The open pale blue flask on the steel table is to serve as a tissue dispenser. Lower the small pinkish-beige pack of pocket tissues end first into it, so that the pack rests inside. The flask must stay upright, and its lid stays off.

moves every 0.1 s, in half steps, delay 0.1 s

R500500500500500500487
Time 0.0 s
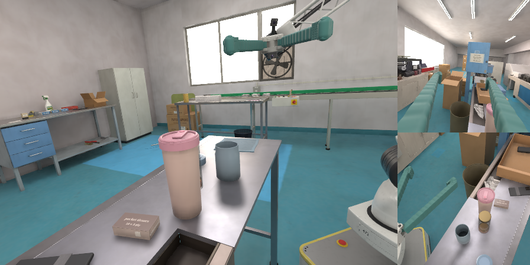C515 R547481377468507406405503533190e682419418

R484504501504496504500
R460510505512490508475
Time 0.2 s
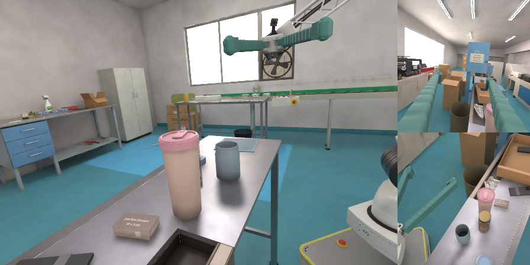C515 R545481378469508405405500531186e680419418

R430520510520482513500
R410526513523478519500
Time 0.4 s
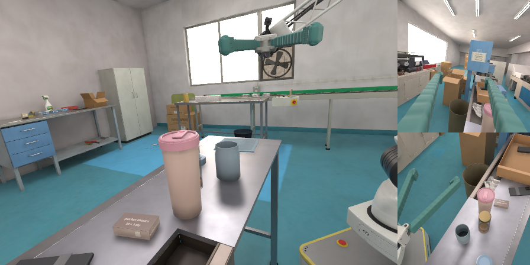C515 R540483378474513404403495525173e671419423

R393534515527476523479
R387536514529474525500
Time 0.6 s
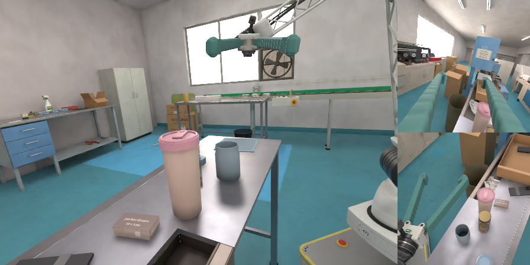C515 R528486380483522404402485514160e657422429

R384538512531474525480
R380540512531474525500
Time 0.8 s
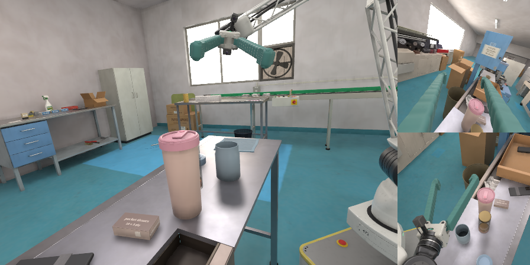C515 R516490381491533406403476501146e641426433

R380542510531476527482
R380548510533476527500
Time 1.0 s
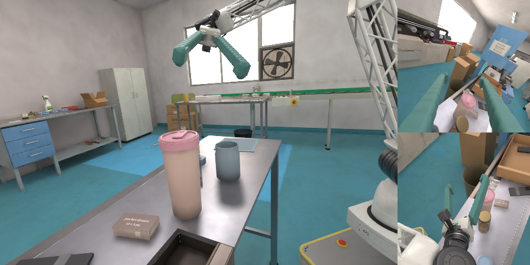C515 R500496383499547412407467483132e626431436

R382548508535476529479
R382552504535476529500
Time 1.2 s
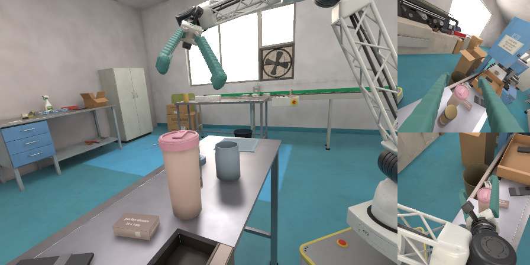C515 R490500384502557418412462471121e612437436

R386556500535474527481
R388562494537474527500
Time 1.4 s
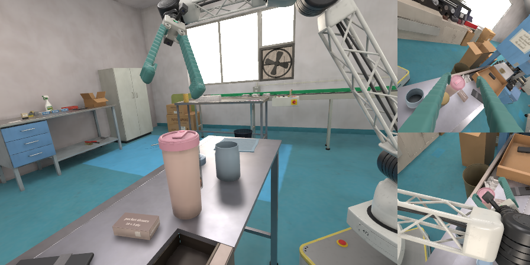C515 R478506384505568427419460457110e598444434

R394568485537474525490
R403574473537474523500
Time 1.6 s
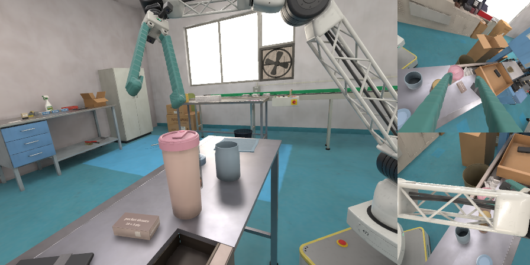C515 R467513383506578438428460442100e586451429

R413586461537474521500
R430592450533476517500
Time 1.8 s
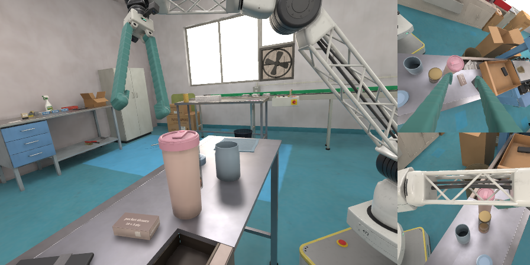C515 R457522379506587451438465430100e576458422

R444598440532476515500
R456604437532476511500
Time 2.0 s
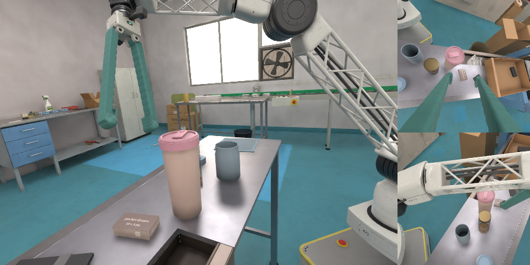C515 R451533373506592462446471421100e570463414

R466602435532476509500
R472604439530476509500
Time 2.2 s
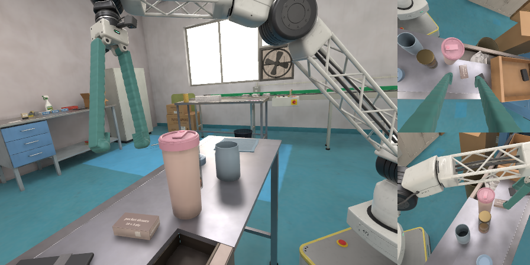C515 R447544366507596473455479413100e565467405

R478598447528476507500
R487588462526478505500
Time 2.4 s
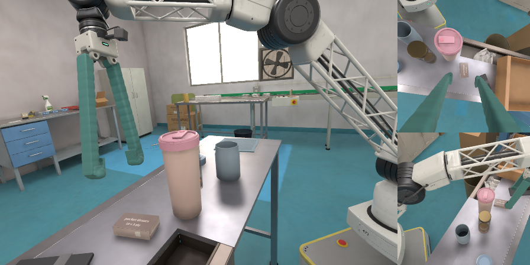C515 R444554360507598484463487408100e563471396

R491578474522482503500
R496558486518486503500
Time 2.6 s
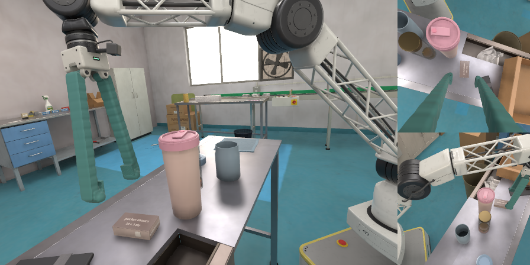C515 R443563357507599493470495405100e561473390

R498542492512490502500
hold
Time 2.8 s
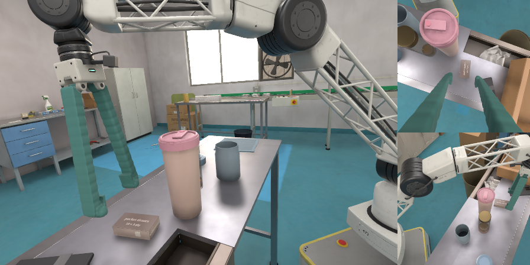C515 R443568356507600498474500403100e561474386

R500502500
hold
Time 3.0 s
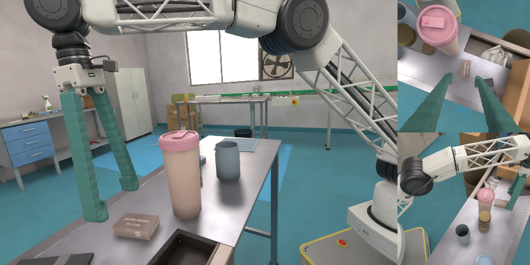C515 R443569356506600498475500403100e561474386

hold
R502522498500500500494
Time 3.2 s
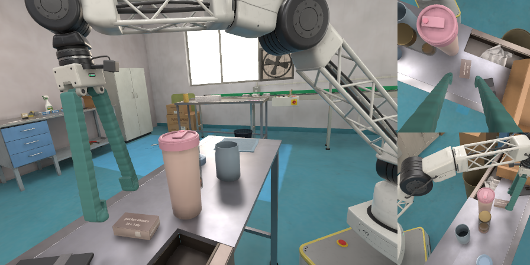C515 R443569356506600498475500403100e561474386

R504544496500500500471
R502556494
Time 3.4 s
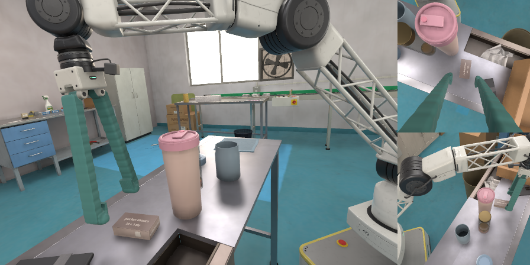C515 R443573355507600498475500403100e562474386

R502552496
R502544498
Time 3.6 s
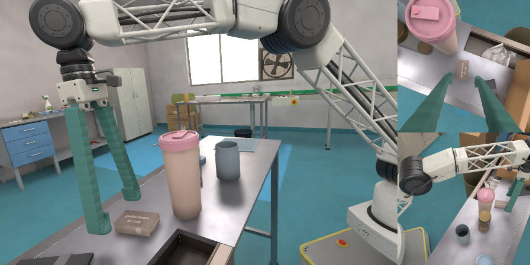C515 R444580355507600499475500403091e562473386

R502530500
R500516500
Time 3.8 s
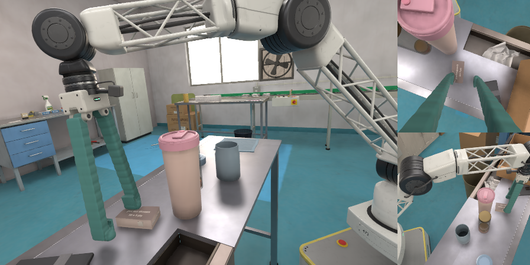C515 R444582355507600499475500403078e562473386

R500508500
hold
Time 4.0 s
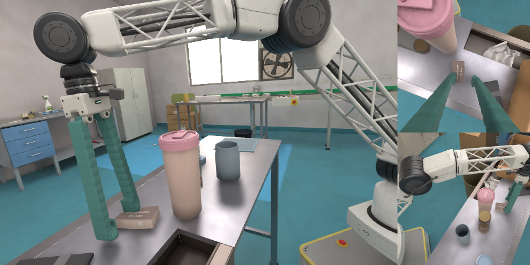C515 R444583355507600499475501403071e562473386

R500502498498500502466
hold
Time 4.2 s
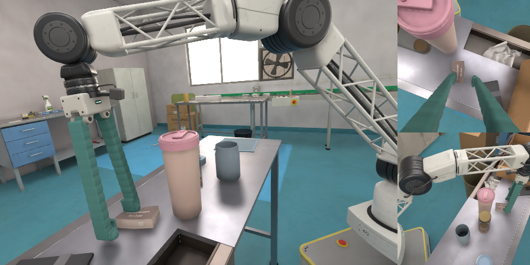C515 R444583355506600499475500403071e562473386

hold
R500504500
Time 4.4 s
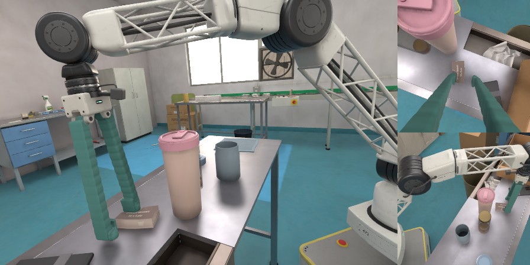C515 R444583355506600499475500403068e563473386

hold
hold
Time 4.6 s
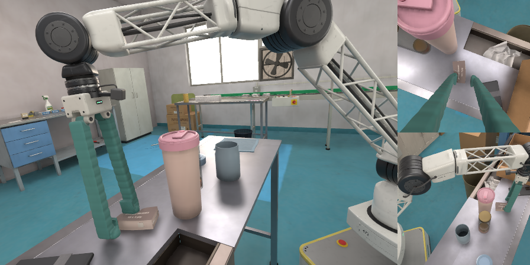C515 R444583355506600499475500403051e563472386

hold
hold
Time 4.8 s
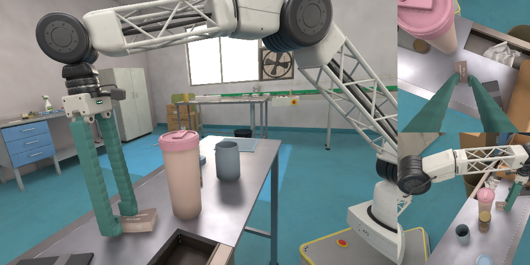C515 R444583355506600499475500403037e563472386

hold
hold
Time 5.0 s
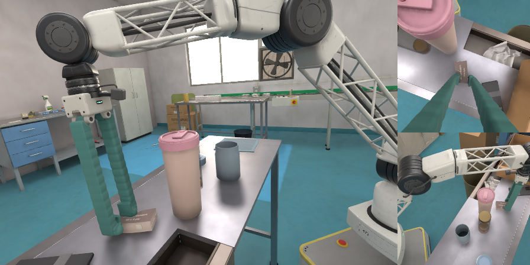C515 R444583355506600498475500403037e563472386

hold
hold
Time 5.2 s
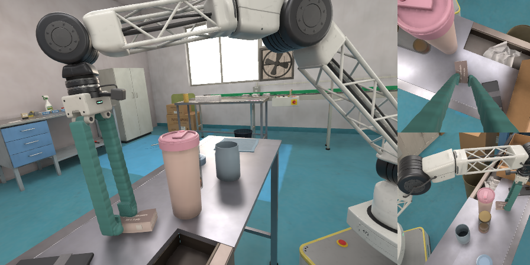C515 R444583355506600498475500403037e563472386

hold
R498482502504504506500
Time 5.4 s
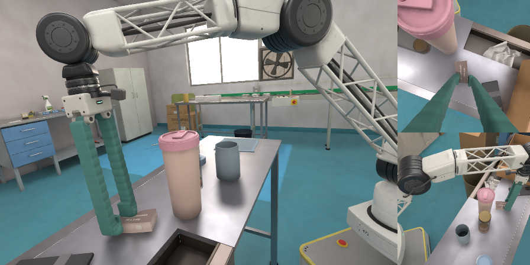C515 R444583355506600499474500403037e563472386

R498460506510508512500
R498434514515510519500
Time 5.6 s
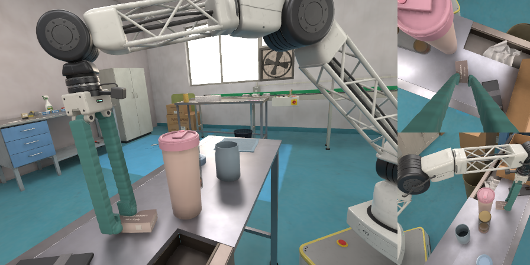C515 R443579356502600501472502404037e566469385

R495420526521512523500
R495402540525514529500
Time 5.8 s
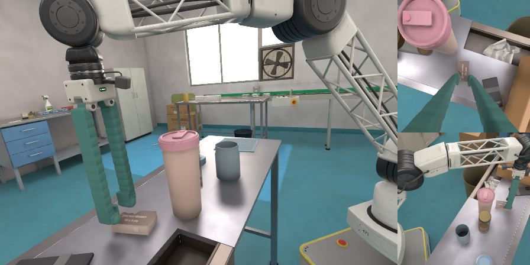C515 R443571358495599508468506406037e573464383

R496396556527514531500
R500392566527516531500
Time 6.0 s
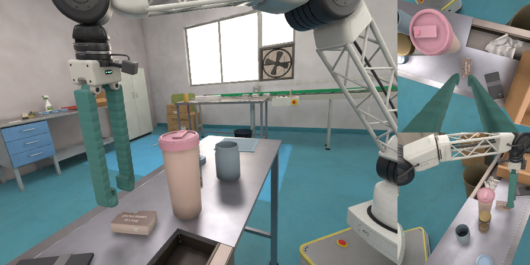C515 R442557366482596520460512409037e582456383

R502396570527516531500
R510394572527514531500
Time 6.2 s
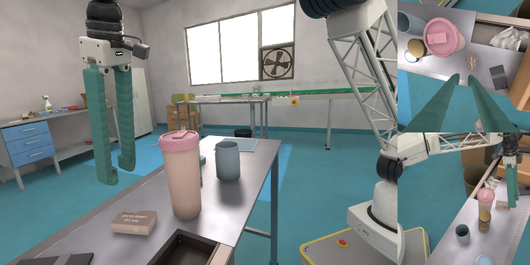C515 R443549371475593528455514412037e591450383

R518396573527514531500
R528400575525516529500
